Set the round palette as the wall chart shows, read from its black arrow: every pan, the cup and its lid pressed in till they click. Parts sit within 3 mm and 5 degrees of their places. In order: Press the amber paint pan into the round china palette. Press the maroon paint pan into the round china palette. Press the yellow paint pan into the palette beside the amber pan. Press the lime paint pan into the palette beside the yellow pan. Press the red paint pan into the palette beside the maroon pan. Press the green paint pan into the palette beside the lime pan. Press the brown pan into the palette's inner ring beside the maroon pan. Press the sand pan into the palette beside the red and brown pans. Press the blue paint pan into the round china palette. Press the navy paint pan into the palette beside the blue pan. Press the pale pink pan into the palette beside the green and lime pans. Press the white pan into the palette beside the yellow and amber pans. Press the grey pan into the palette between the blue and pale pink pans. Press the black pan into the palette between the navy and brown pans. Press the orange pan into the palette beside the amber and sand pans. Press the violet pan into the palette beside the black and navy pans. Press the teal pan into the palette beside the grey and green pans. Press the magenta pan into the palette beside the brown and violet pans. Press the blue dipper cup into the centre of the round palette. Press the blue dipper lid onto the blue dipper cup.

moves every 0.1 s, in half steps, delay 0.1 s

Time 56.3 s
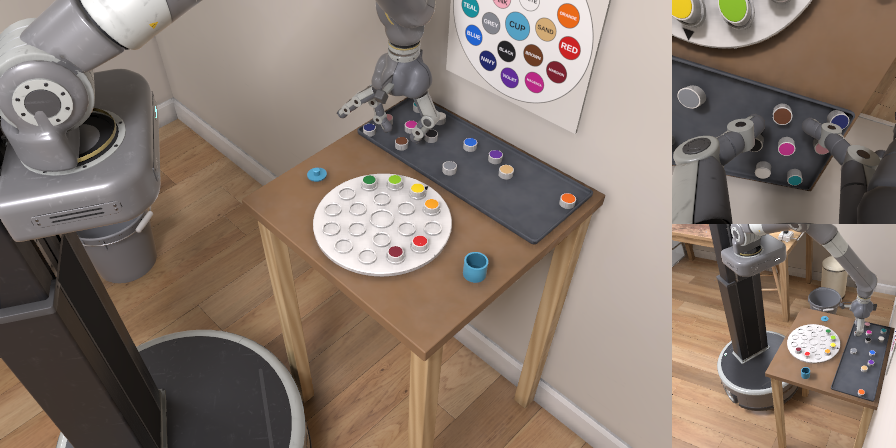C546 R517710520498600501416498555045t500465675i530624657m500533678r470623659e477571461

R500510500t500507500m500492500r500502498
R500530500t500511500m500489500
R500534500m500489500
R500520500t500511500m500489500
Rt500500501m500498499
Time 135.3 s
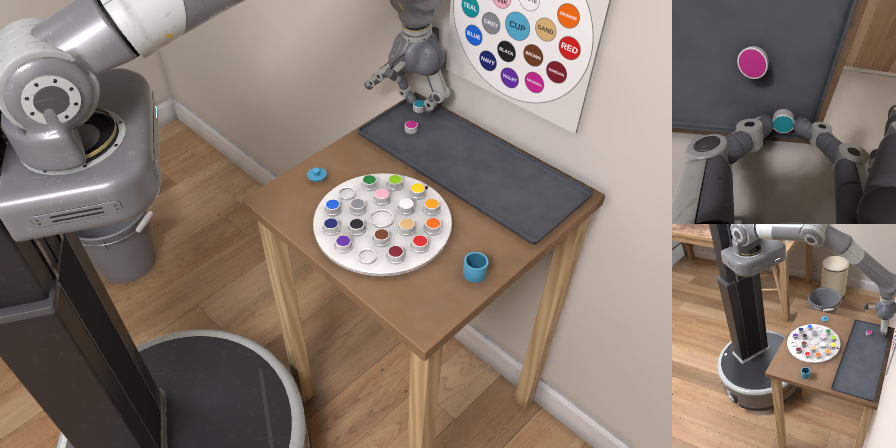C546 R529716551506599510427498568023t500475675i530619662m500521677r470619661e477590478

R500478500i500492506r500492506
R499462498i500492505r500492505
R488466481500496500500i500492505r500492505
R477480459500492500500i500492505r500492505
R465488440500488500500i500492505r500492505
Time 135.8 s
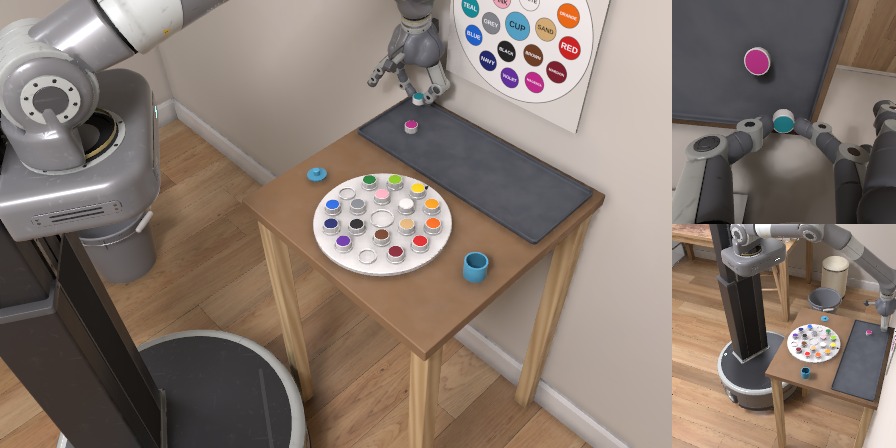C546 R528710550507599510426498567023t500475675i530608670m500521677r470608669e477585476

R456490427500486500500i500493504r500492505
R452492420500486500500
R452494418500486502500
R452496418498488501500
R452496418498488501500
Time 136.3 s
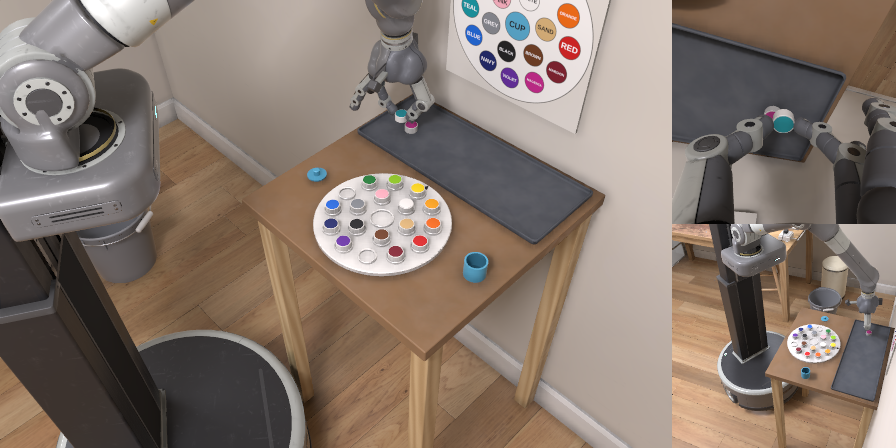C546 R516707530506599512418498558023t500475675i530599675m500521677r470598675e476569462

R452496418500486502500
R452498418500486502500
R452498420500486502500
R452500420500486502500
R452500420500486502500
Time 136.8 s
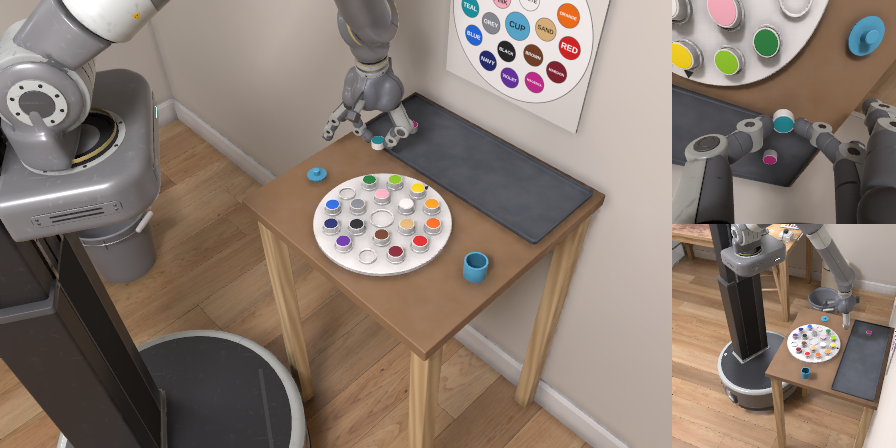C546 R503707507504599512412498547023t500475675i530599675m500521677r470598676e472557450

R454502421500488500500
R457504425498488500500
R461504435498488501500
R471506452500488502500
R482510467500492502500
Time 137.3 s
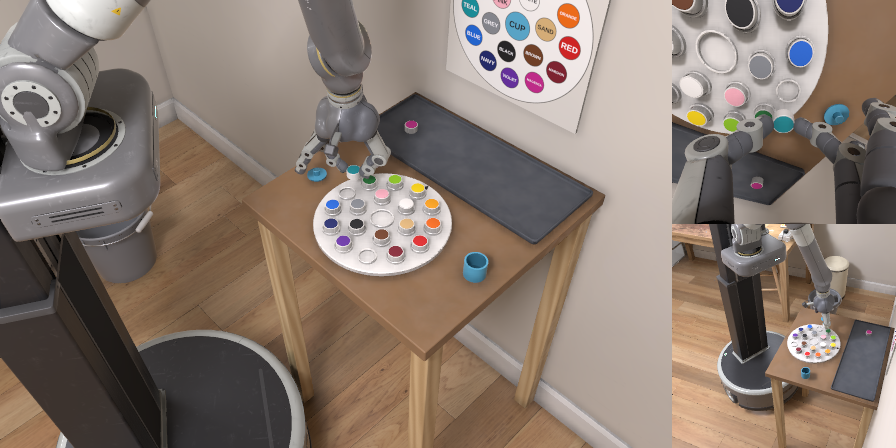C546 R491707487503599512406499535023t500475675i530599675m500521677r470598676e468550441

R492506484
R497502495
hold
hold
R500514500500498500500t500510497m500484495r500502499
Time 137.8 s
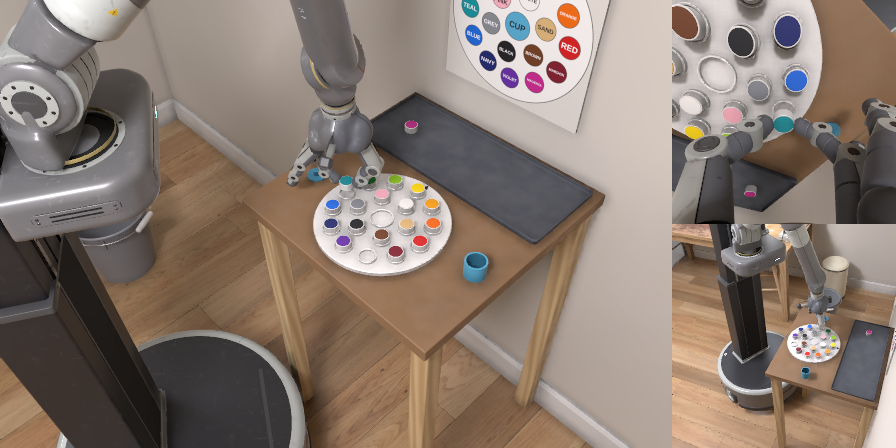C546 R488708482502599512405498532023t500475675i530599675m500521677r470598676e468549438

R500526502t500518494i500501499m500473489r500503498
R500526502t500523491i500500499m500465484r500502498
R498518500t500523490i500499500m500465483r500500499
R498518500t500523490i500497501r500497501
R500524500i500497502r500496502
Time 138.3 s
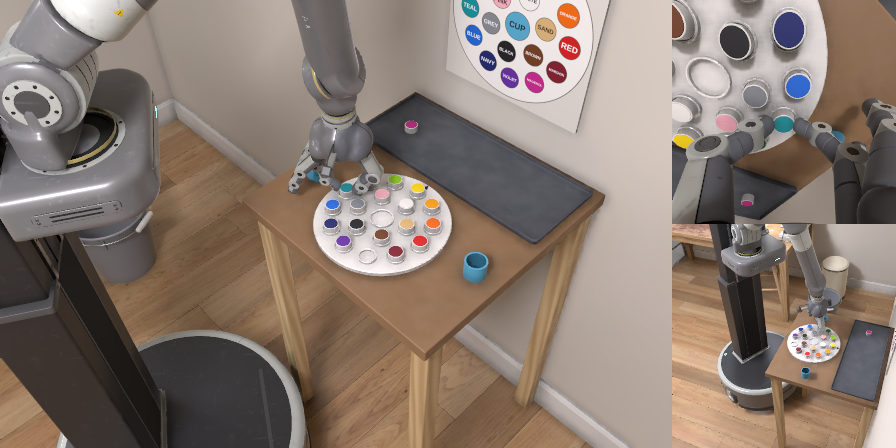C546 R488714482502599512405498531021t500477675i530598674m500521677r470599674e470553442

R500520500t500522491i500497501r500496502
hold
R498510500
R498502500
R498500500
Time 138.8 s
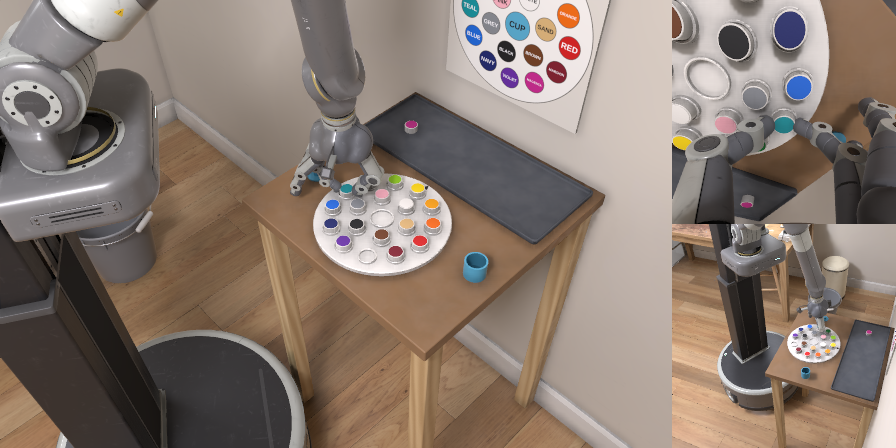C546 R488714482502599512405498531021t500477674i530595676m500521677r470595676e470553443

R500502500
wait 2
R500500500t500512496m500481493
R500498500t500499500m500499500
Rt500499500m500501500
Rt500497500m500502500
R500498500t500497500m500503500
R500494500t500492500i500508496m500509500r500508496
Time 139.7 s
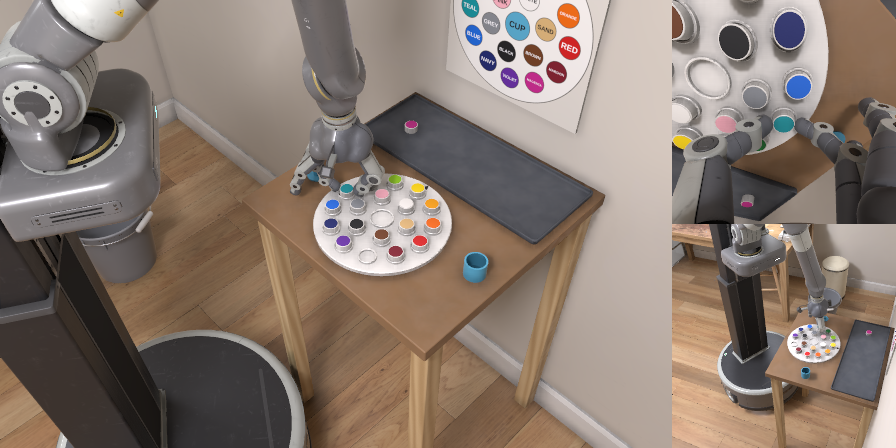C546 R488714482502599512405498531026t500474675i530595676m500523678r470595676e470553442

R498478500t500491500i500519490m500510500r500517491
R501464502500502500500i500520489m500508500r500520488
R514470520498508500500i500516490r500516489
R527484540498514501500i500513490r500514490
R540492562497518503500t500499501r500510492
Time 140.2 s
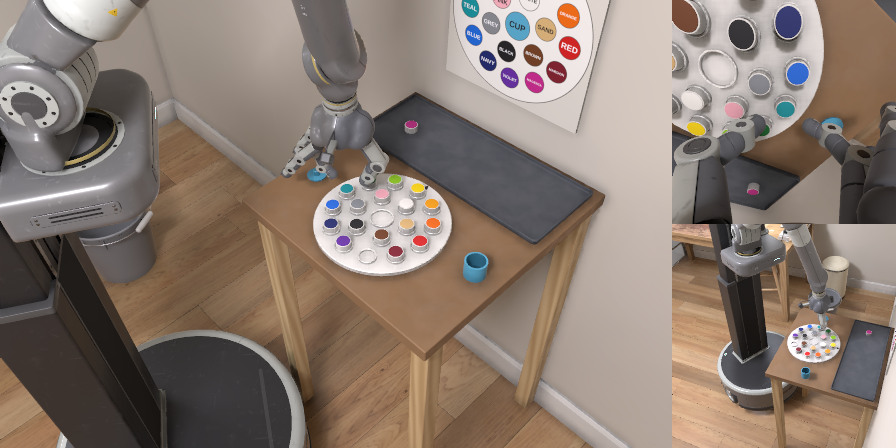C546 R490707485502599511406498535045t500465675i530616664m500533678r470615664e468549440

R552496575495520503500i500507494r500507494
R556498580495522503500
R555500584495522503500r500502498
R556500582496520501500i500501499
R554502579498520501500
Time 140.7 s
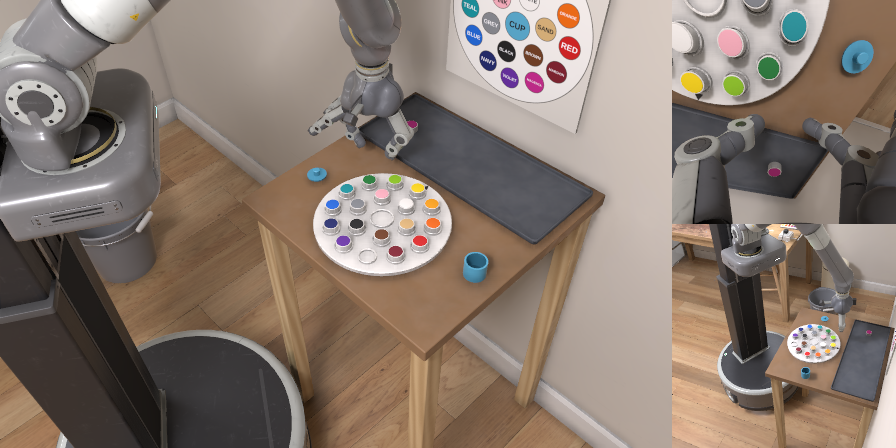C546 R504707506501600507415497553046t500464676i530624657m500533678r470624657e473558449

R554504579498522501500
R556506580496522501500
R552508575496520501500
R543508566498518501500
R534510547498516500500
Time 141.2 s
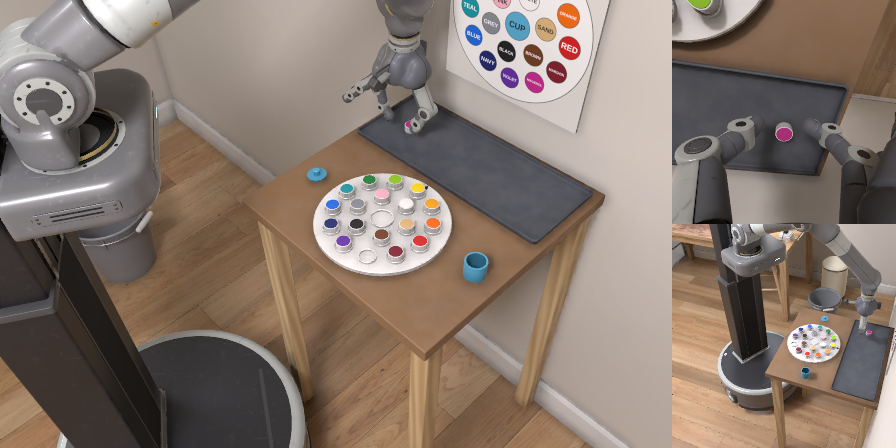C546 R519708527499600503428497569046t500464676i530624657m500533678r470624657e477572464

R523512531498514500500
R513508516
hold
hold
hold
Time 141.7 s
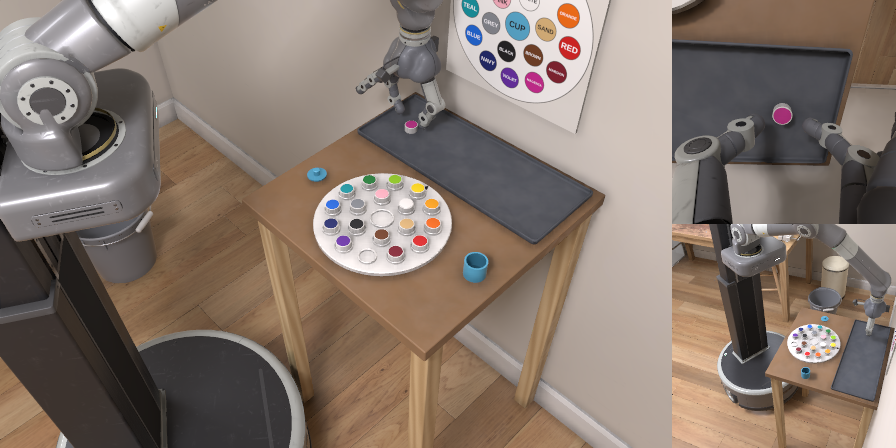C546 R523710533499600501433498574046t500464676i530624657m500533678r470624657e478580470

R500520500500500500500t500505500m500497501
R498536500t500512500m500489501
R498530500t500512500m500489500
R500510500t500513500m500487500
Rt500503499m500496498r500500501
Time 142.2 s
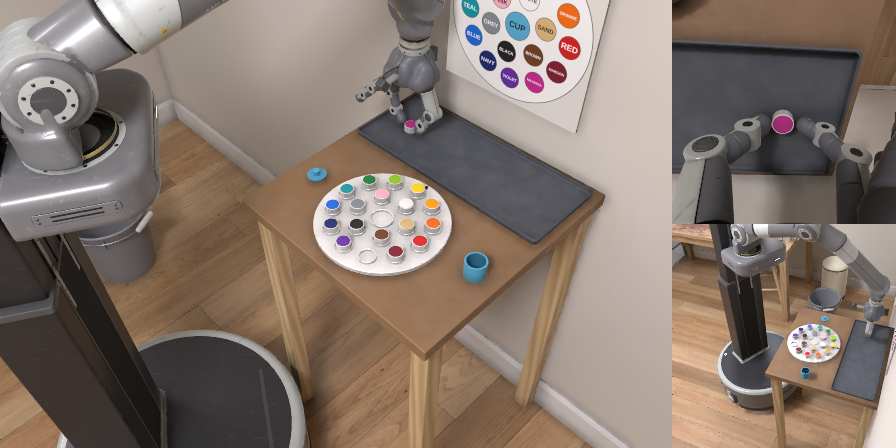C546 R523716533499600501433498575027t500474676i530625657m500524678r470624657e478583471

Rt500505498i500496504m500492497r500497503
Rt500507497i500493506m500487495r500493506
R500500500t500508497i500493506m500486496r500493506
Rt500508497i500492506r500492506
R500496500i500492506r500492506
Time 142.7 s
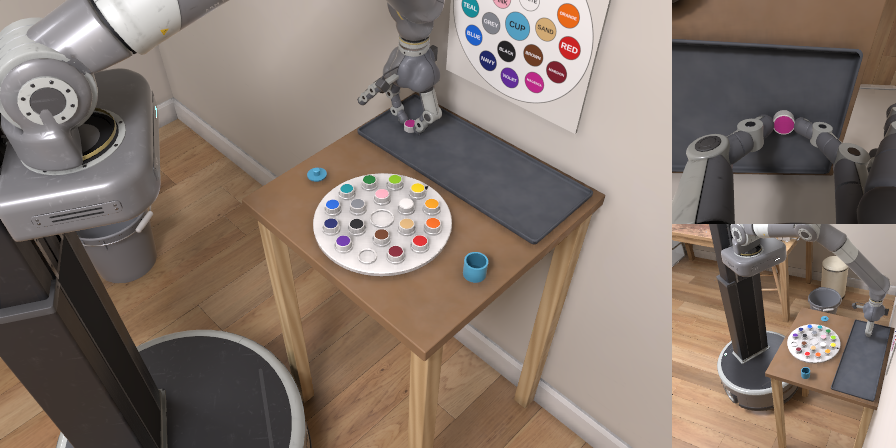C546 R523715533499600502433498574023t500476676i530618662m500522678r470619662e479583471

R500478500i500492506r500492506
R499462496i500492505r500492505
R494466476i500492505r500492505
R487482453i500492505r500492505
R481490429i500492505r500492505
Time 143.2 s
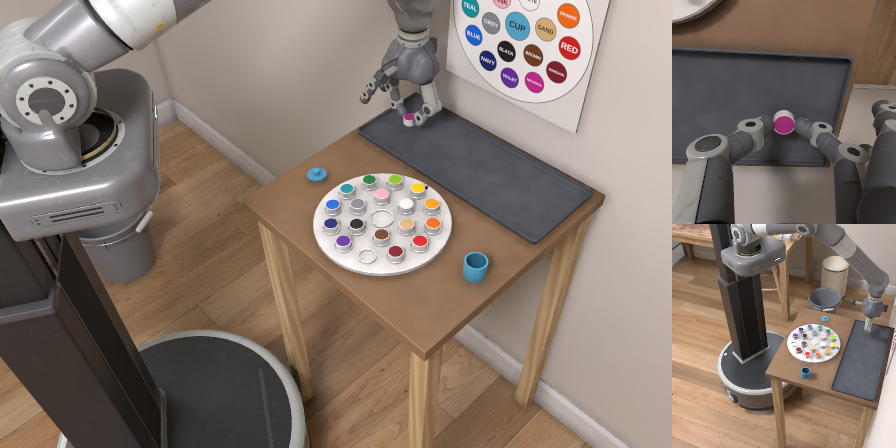C546 R522709530499600502433498574023t500476675i530607670m500522678r470607670e477578469

R474492413i500493504r500492505
R472492404
R472494404
R472496404
R472496404
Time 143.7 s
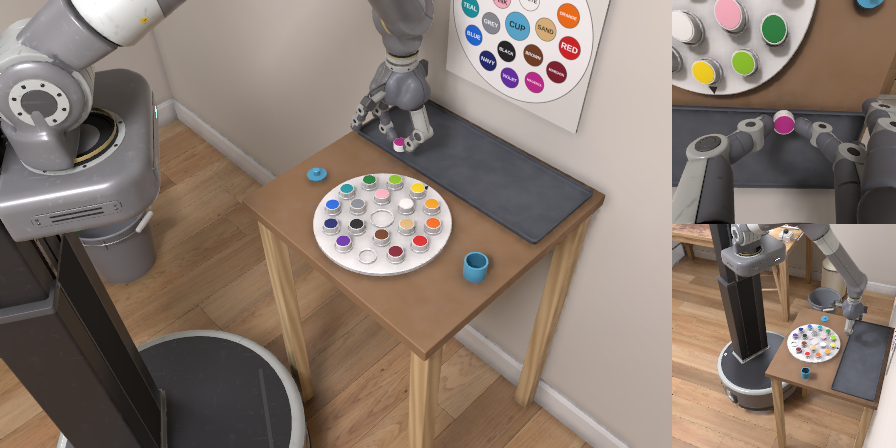C546 R515707506499600502433498574023t500476675i530599675m500522678r470598676e476564455

R475496403i500498500r500501499
R474496405
R474498405
R472500404i500497501r500498500
R472500404
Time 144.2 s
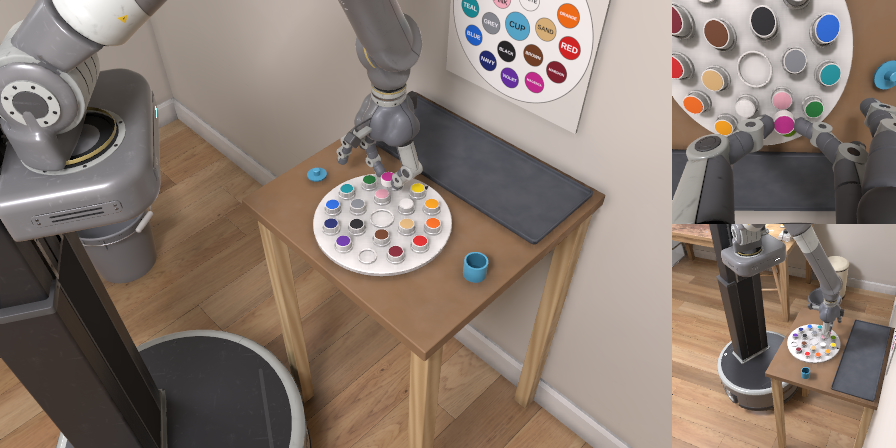C546 R508707479499600502433498574023t500476675i530597675m500522678r470599675e472555440

R474500405i500498501r500497501
R472502404
R474502407
R474502413
R478504422
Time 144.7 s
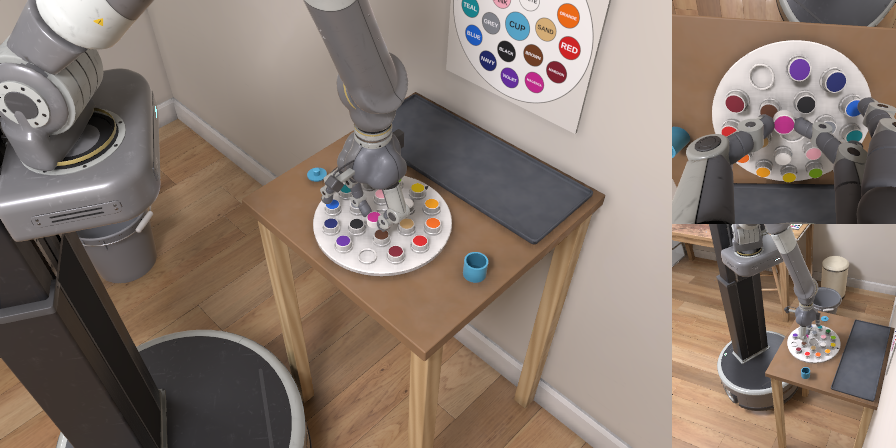C546 R500707453499600502433498574023t500476675i530595676m500522678r470595676e468549426

R483506442
R489508462
R497506481
hold
hold
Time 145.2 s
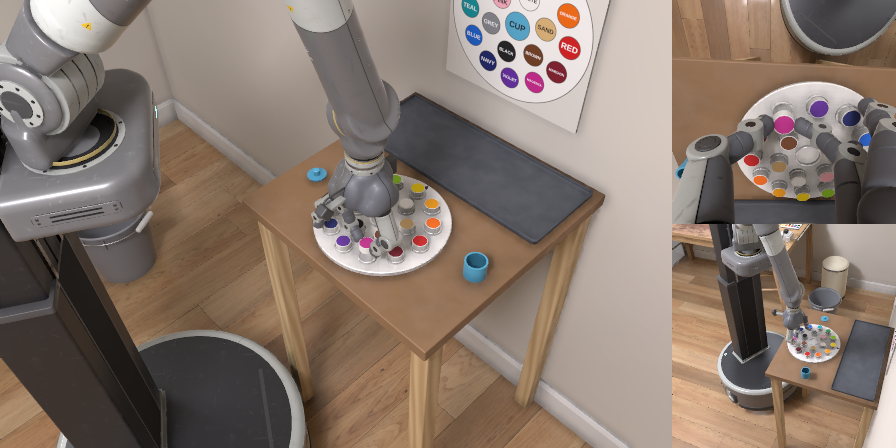C546 R497708442499600502433498574023t500476675i530595676m500522678r470595676e466548418

hold
R500514500t500514495i500503499m500478491r500503499
R500526498t500522491i500504498m500466484
R500526498t500523490i500502499m500464482r500501500
R502520500t500524490i500499500m500464482r500498501
R500520500i500498501r500497501
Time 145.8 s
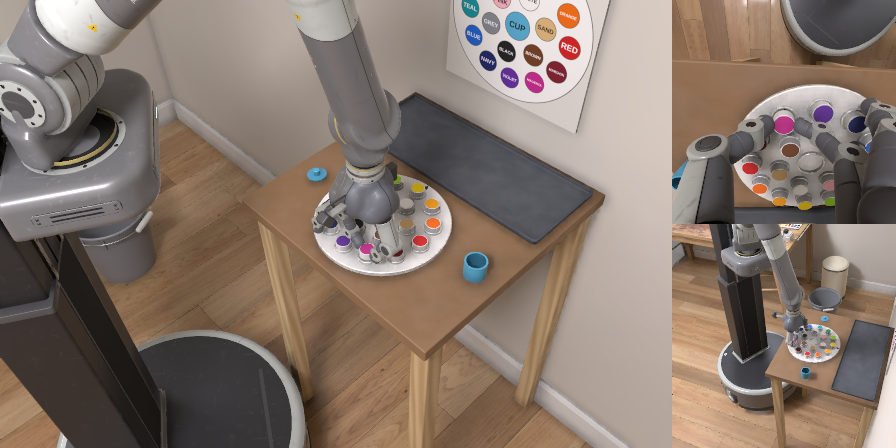C546 R497713441499600502433498574021t500477675i530597675m500521678r470598675e469551419

R500520500i500498501
R500520500t500523491
hold
R500510500
R500502500
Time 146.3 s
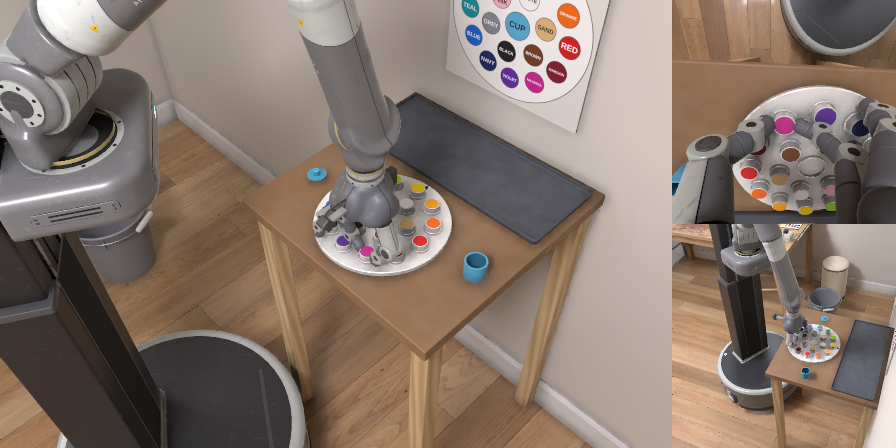C546 R497714441499600502433498574021t500477675i530595676m500521677r470595676e470553420

R500502500
R500502500
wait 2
R500500500t500512496m500481493
R500498500t500499500m500499500
Rt500498500m500501500
Rt500497500m500502500
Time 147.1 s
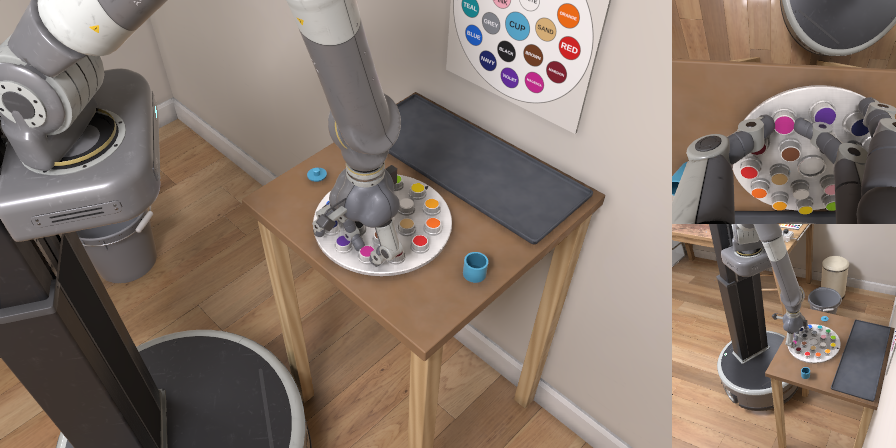C546 R497714441499600502433498574022t500477675i530595676m500522677r470595676e470552420

R500498500t500497500m500503500
R500494500t500492500i500508496m500508500r500508496
R498478500t500485500i500516491m500517500r500517491
R502464500500502500500i500517491m500515500r500517491
R519466497500512500500i500516490m500510500r500516490
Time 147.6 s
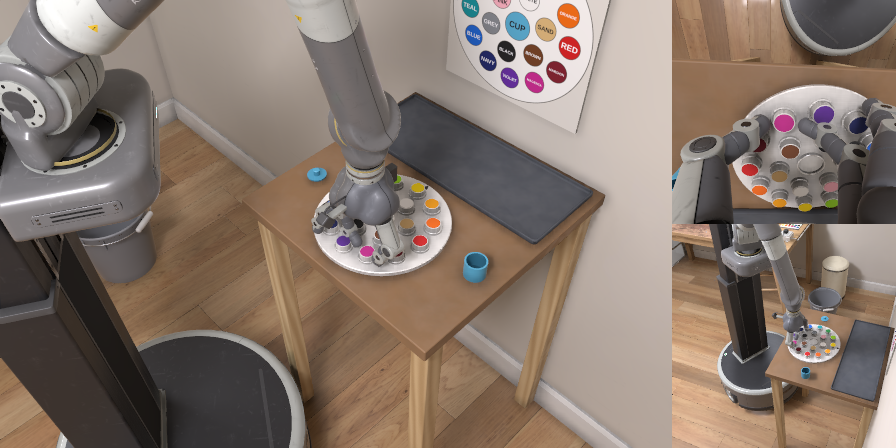C546 R497712441499600502433498574038t500469675i530601673m500530677r470602673e468551419

R543480492500522500500t500495500i500514490r500514489
R567488486500528500500i500511491r500511491
R582492483500532500500i500508493m500499500r500508493
R589492483500534500500
R589494483500534500500
